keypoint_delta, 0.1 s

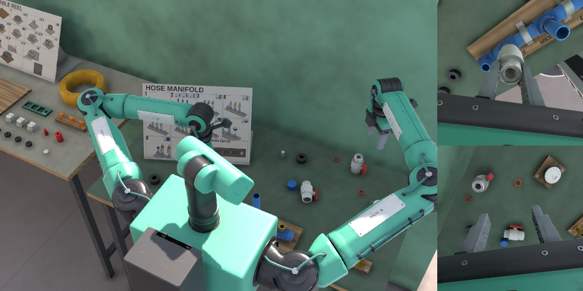R 466 1186 1172, 1 100 1, 23 0 -97, 60. L -105 1229 1125, -1 100 0, 28 0 -96, 29. Base. Camera 1443, -3 71 70, 100 5 0

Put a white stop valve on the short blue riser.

R500500500500500500500500500 L495501499493500528509500472 B500500500
